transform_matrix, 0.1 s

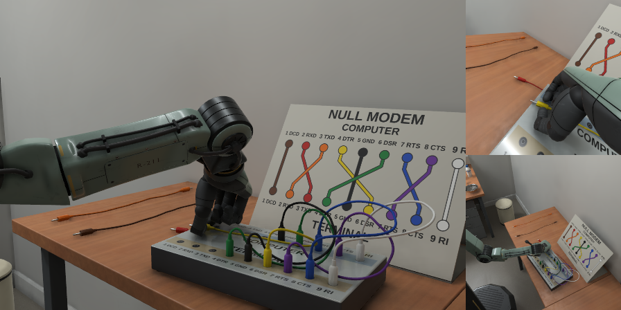R 351 -488 43, 16 26 -95, 85 -52 0, 7, tips 22 38 128, 24 75 130, 7 52 89, -13 48 79. Base. Camera -465 -399 326, 97 -17 -17, -17 -99 0
matrix: 0.498 0.852 0.162 0.351 0.812 -0.524 0.258 -0.488 0.305 0.003 -0.952 0.043; gripper: 0.007; thumb: 0.022 0.038 0.128; index: 0.024 0.075 0.130; middle: 0.007 0.052 0.089; ring: -0.013 0.048 0.079
base: 0.000 0.000 0.000

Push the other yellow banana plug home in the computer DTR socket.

matrix: 0.499 0.851 0.161 0.352 0.811 -0.525 0.258 -0.488 0.304 0.002 -0.953 0.041; gripper: 0.005; thumb: 0.022 0.041 0.129; index: 0.024 0.072 0.130
